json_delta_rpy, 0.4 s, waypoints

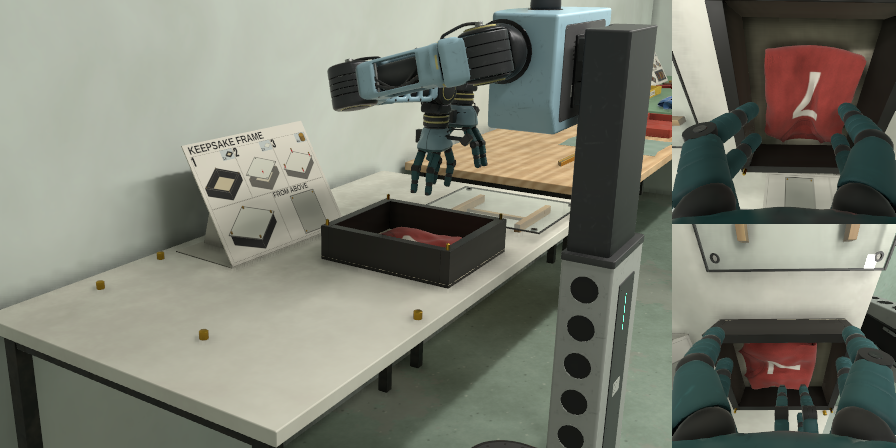R 321 -170 1001, 0 8 -100, -100 0 0, 112, tips 19 -66 131, 19 66 131, -19 66 131, -19 -66 131. L 306 -25 971, 1 -1 -100, -1 100 -1, 78, tips 19 62 131, 19 -33 131, -19 -33 131, -19 61 132. Base. Camera -569 1641 1446, 54 -79 -30, -82 -57 0

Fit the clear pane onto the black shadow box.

{"right": {"position": {"x": -0.1, "y": -3.2, "z": -0.6}, "rotation": {"roll": 0.2, "pitch": 0.0, "yaw": 0.0}, "thumb": {"thumb_x": -0.1, "thumb_y": 0.9, "thumb_z": -0.1}, "index": {"index_x": 0.0, "index_y": -0.1, "index_z": -0.5}, "middle": {"middle_x": 0.0, "middle_y": -0.5, "middle_z": -0.5}, "ring": {"ring_x": 0.0, "ring_y": -0.3, "ring_z": -0.1}}, "left": {"position": {"x": 0.0, "y": -3.0, "z": -0.1}, "rotation": {"roll": 0.2, "pitch": 0.0, "yaw": 0.0}, "grip": 0.69, "index": {"index_x": 0.0, "index_y": -0.6, "index_z": -0.1}, "middle": {"middle_x": 0.0, "middle_y": -0.6, "middle_z": 0.2}, "ring": {"ring_x": 0.0, "ring_y": -0.6, "ring_z": 0.1}}, "base": {"forward": -9.7, "left": -95.6, "turn_left": -0.1}}
